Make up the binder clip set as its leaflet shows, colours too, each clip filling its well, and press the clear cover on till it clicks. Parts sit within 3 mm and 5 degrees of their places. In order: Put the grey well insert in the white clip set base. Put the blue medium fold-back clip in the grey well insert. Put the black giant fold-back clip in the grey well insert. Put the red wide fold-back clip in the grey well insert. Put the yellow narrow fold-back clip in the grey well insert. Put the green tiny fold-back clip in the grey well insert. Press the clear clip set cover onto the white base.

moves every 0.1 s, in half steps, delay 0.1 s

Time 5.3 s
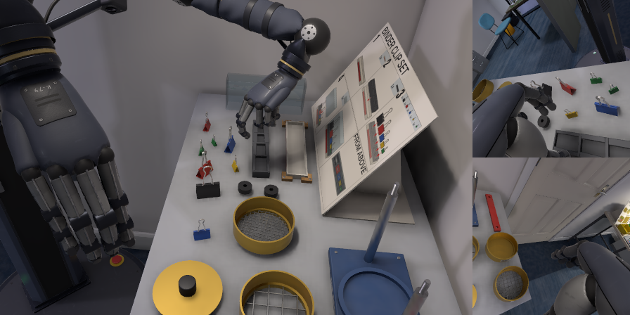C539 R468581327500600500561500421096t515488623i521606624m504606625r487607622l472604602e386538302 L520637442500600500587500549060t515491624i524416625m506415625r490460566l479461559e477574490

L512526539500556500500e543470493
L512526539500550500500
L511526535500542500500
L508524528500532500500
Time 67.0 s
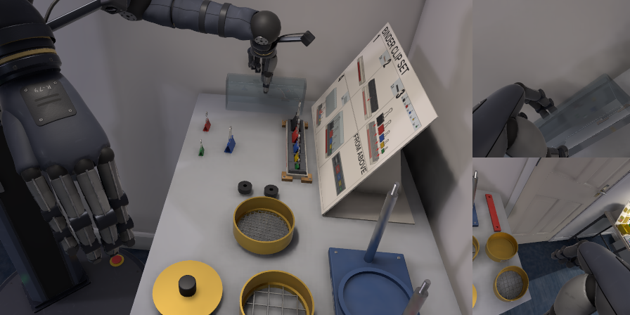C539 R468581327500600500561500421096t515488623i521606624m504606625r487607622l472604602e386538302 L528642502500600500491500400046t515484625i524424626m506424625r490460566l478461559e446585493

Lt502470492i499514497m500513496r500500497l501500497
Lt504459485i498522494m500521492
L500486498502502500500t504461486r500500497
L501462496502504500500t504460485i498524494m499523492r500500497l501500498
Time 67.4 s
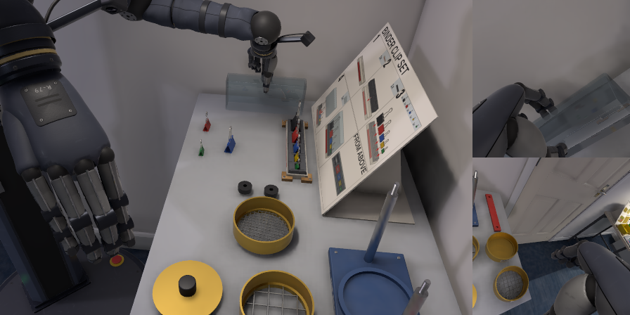C539 R468581327500600500561500421096t515488623i521606624m504606625r487607622l472604602e386538302 L528642502500600500491500400042t515481624i524424625m507424625r490460563l479461557e446585493

L511434488500512500500l501499498
L525412471500524500500t504459485r500500497l500499498e517474526
L537402453500534500500m498521493r500500497l500500498e531468527
L548400441500542500500e542468524
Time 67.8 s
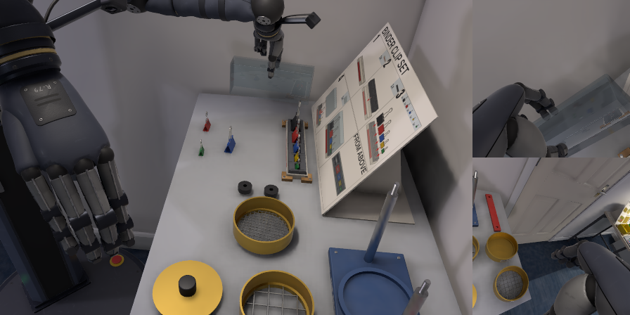C539 R468581328500600500561500421096t515488623i521606624m504606625r487607622l472604602e386538302 L531626498500600501477501403042t515482624i524425625m507425625r491460560l479460554e448581497

L553402434500550500500i497522494r499499497l500499498e551466521
L554404432500554500500e553462520
L554402432500556500500e556460516
L554402432498560500500r500499499l500499499e559458513
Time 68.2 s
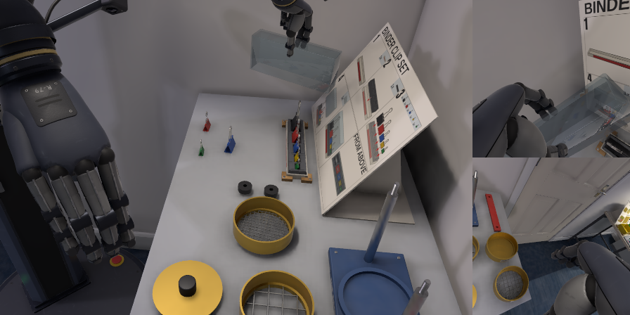C539 R469581327500600500561500421096t515488623i521606624m504606625r487607622l472604602e386538302 L543605483500600501443501418042t515482624i523425625m506425625r490459557l479459552e458574502

L550410431498562500500e556458508
L546420428500562500500
L522464427500560500500t504458484r500499499
L479532430498558500500
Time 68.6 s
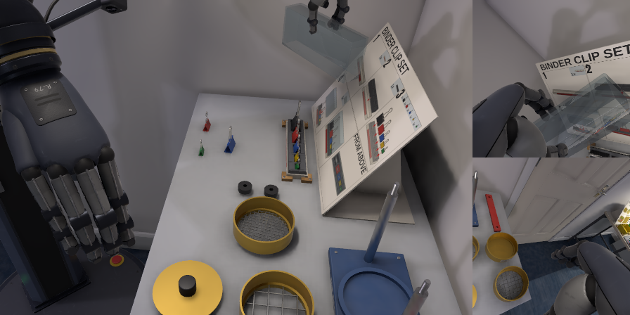C539 R468581328500600500561500421096t515488623i521606624m504606625r487607622l472604602e386538302 L554587468500600501412501453042t515482624i523425625m506425625r490458557l478458551e470565504

L452586438498554500500e440522513
L453610453498550500500e435520514
L470620471498544500500e444516510
L484624488498538500500e458514505
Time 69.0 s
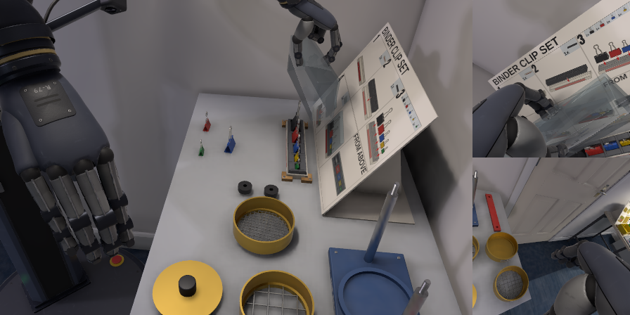C539 R468581327500600500561500421096t515488623i521606624m504606625r487607622l472604602e386538302 L546605456500600501400500492042t515481624i523425625m506425625r490458556l478458551e462567506

L494616499498528500500e472514498
L498600502498514500500e482520490
L498578502
L496558501
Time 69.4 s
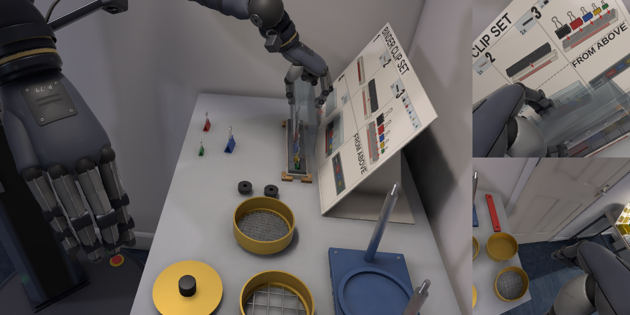C539 R469581328500600500561500421096t515488623i521606624m504606625r487607622l472604602e386538302 L546628455500600500400500509042t515481624i523425625m506425625r490458556l478458551e457570505

L496534501
L498514500500500500500
hold
hold
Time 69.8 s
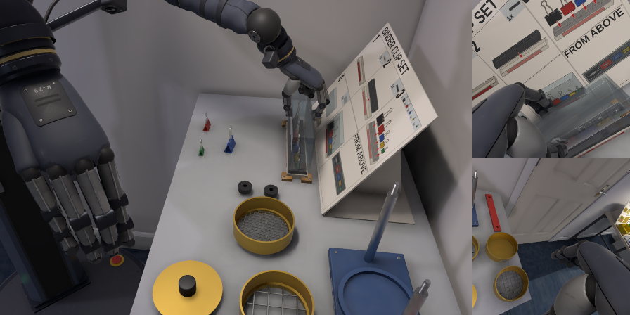C539 R468581327500600500561500421096t515488623i521606624m504606625r487607622l472604602e386538302 L545635455500600500400500509042t515481624i523425625m506425625r490458556l478458551e455573503

hold
L498500502
L498502502
L500506500500500502500
L500510500
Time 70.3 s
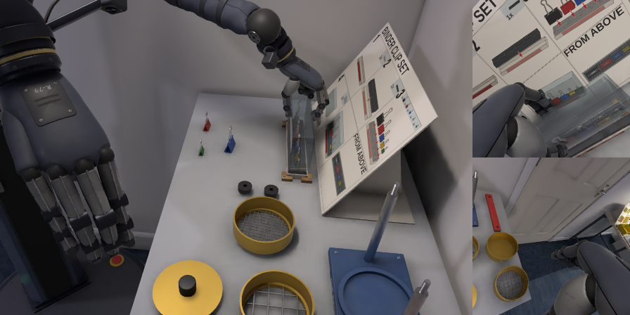C539 R468581327500600500561500421096t515488623i521606624m504606625r487607622l472604602e386538302 L545635455500600500400500509042t515481624i523425625m506425625r490458556l478458551e455573503

L500510500
L500510500
L498514500
L498518500
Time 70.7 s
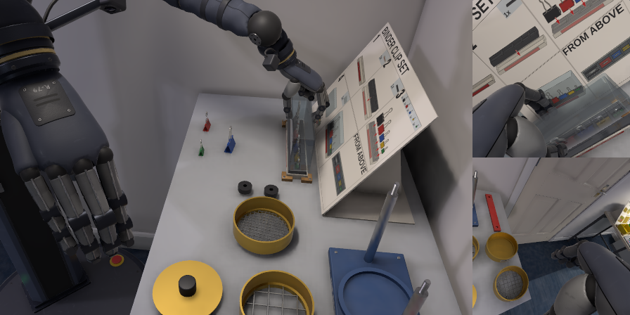C539 R468581327500600500561500421096t515488623i521606624m504606625r487607622l472604602e386538302 L545636455500600500400500509042t515481624i523425625m505425625r490458556l478458551e456574502

L498524502
L498528502
L495532503
L495536503
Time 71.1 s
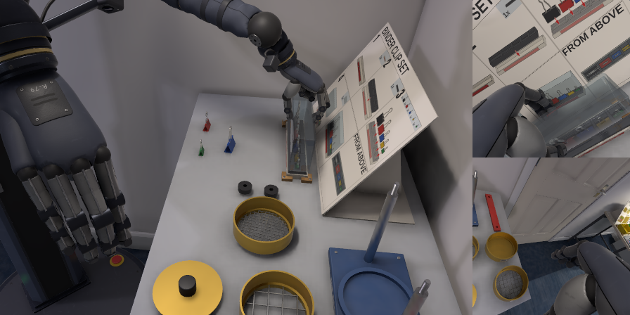C539 R468581327500600500561500421096t515488623i521606624m504606625r487607622l472604602e386538302 L546637454500600500400500509042t514481624i523425625m505425625r490458556l478458551e456574502

L495540503
L495544503
L495548505
L499536504
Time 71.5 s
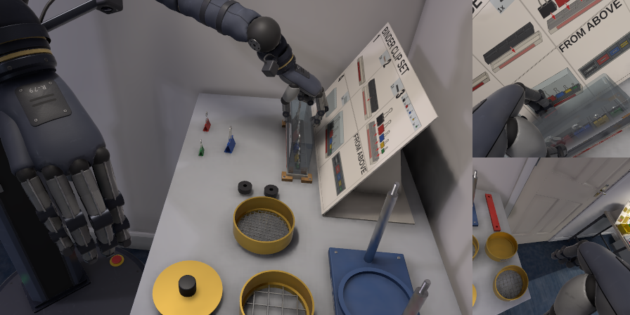C539 R468581327500600500561500421096t515488623i521606624m504606625r487607622l472604602e386538302 L545639454500600500400500509042t514483624i523426625m505426624r490458556l478458551e456575501

hold
L499530504
L499524504
L499520504
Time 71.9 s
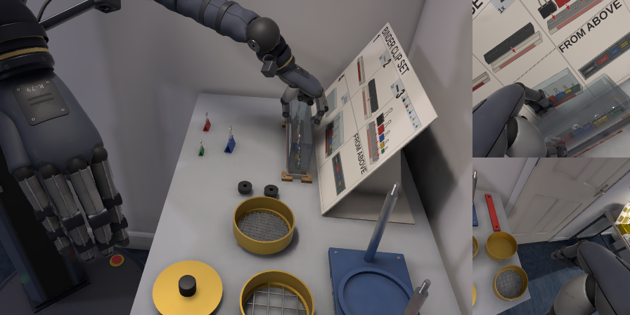C539 R467581327500600500561500421096t515488623i521606624m504606625r487607622l472604602e386538302 L545639454501600500400501509042t514483624i523426625m505426624r490458556l478458551e456575501

L499516504
L497512503
L499506504
L499502504
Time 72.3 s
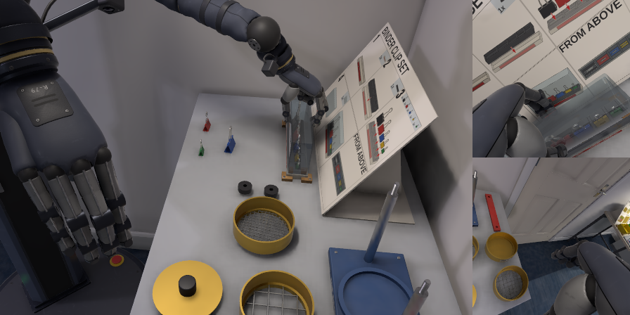C539 R468581327500600500561500421096t515488623i521606624m504606625r487607622l472604602e386538302 L545639454500600500400500509042t514482624i523426625m505426624r490458556l478458551e456575501

L500502502
hold
L498502502
hold
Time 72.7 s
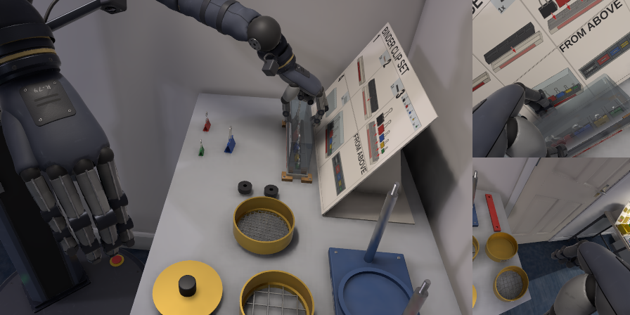C539 R468581327500600500561500421096t515488623i521606624m504606625r487607622l472604602e386538302 L545639455500600500400500509042t514482624i523426625m505426624r490458556l478458551e455575501

hold
Lt503469492i499515497m500514496
Lt501491499i500504499m500504499
Lt500501500i500499500m500499500
Lt500502500i500498500m500498500
Lt500503500i500497500m500497500
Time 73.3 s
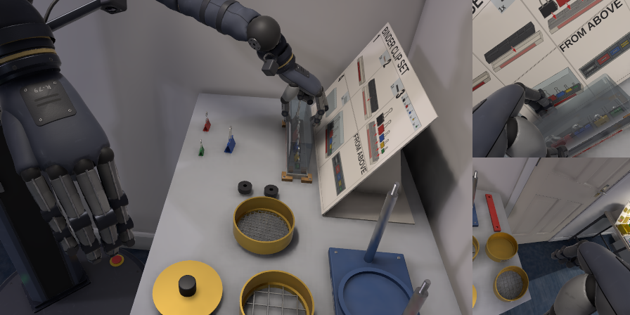C539 R468581327500600500561500421096t515488623i521606624m504606625r487607622l472604602e386538302 L545639455500600500400500509045t515484624i523424625m506424625r490458556l478458551e455575501

Lt500504500i500496500m500496500r500500501
Lt500511500i500488500m500487500r500502503l500500503
Lt500508500i500491500m500491500r500502506l500501504
Lt500505500i500495500m500495500r500501504l501503504
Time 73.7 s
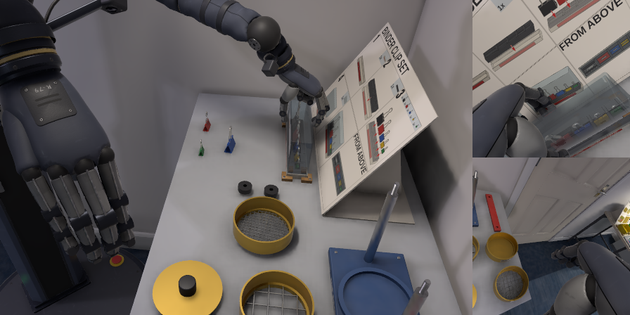C539 R468581328500600500561500421096t515488623i521606624m504606625r487607622l472604602e386538302 L545639455499600500400499509061t514492624i523416625m506415625r490459558l478458553e455575501

Lr500500503l501502504
L500494500t501499500r500500502l500500503
L500476500r500500502l500500503
L500458500r500500502
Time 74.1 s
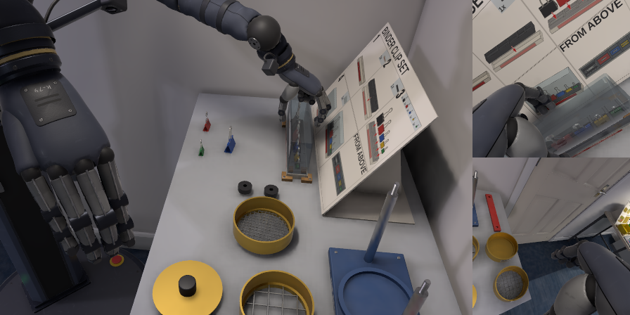C539 R468581327500600500561500421096t515488623i521606624m504606625r487607622l472604602e386538302 L545638455499600500400499509066t515494624i523414625m506413625r490460562l478460557e455575501

L500448500r500500502
L500446500r500500502l500500501e508476518
L500444498r500500502e508474518
L500446500
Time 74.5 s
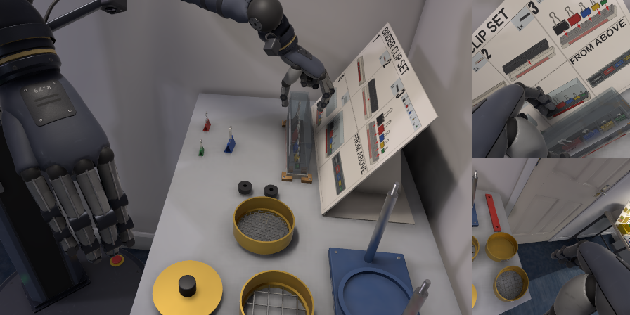C539 R468581327500600500561500421096t515488623i521606624m504606625r487607622l472604602e386538302 L545627455500600500400500509065t515493624i523414625m506413625r490460565l478461559e456571505

L500450500
L500456500
L500466500
L498478500
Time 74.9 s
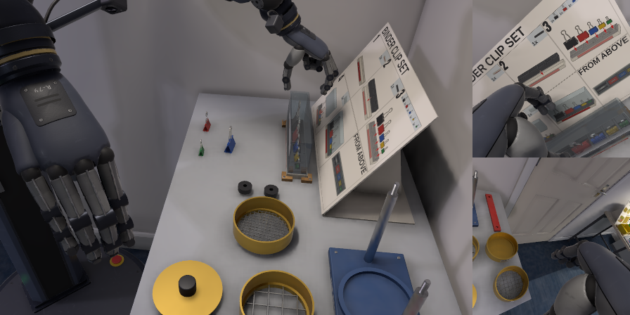C539 R468581327500600500561500421096t515488623i521606624m504606625r487607622l472604602e386538302 L545616455500600500400500509065t515493624i523414625m506413625r490460566l478461559e458567507

L500488500
L500496500
hold
hold
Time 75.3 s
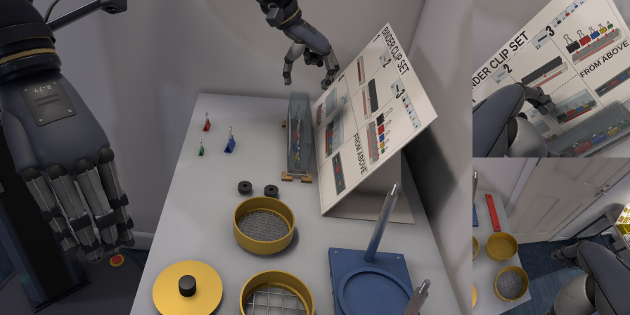C539 R468581327500600500561500421096t515488623i521606624m504606625r487607622l472604602e386538302 L545614455499600500400499509065t515493624i523414625m506413625r490460566l478461559e458566508

hold
hold
hold
hold
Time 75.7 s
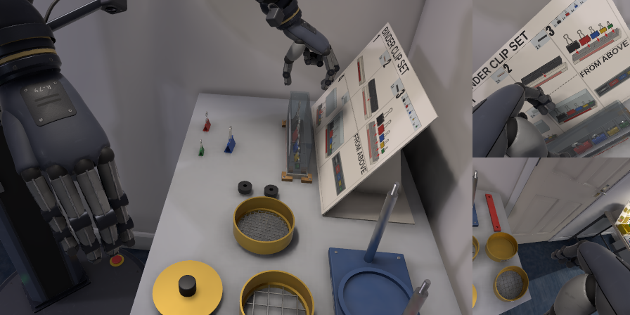C539 R468581327500600500561500421096t515488623i521606624m504606625r487607622l472604602e386538302 L545614455499600500400499509065t515493624i523414625m506413625r490460566l478461559e458566508

hold
hold
hold
hold
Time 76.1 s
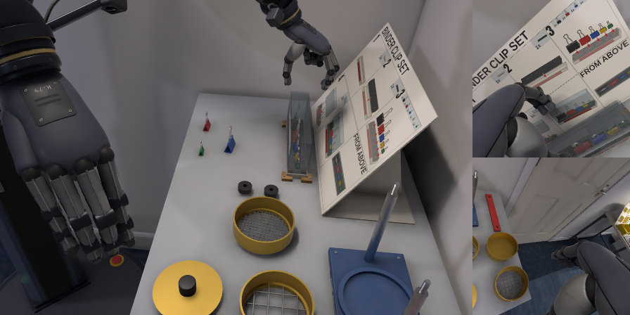C539 R468581327500600500561500421096t515488623i521606624m504606625r487607622l472604602e386538302 L545614455499600500400499509065t515493624i523414625m506413625r490460566l478461559e458566508

done
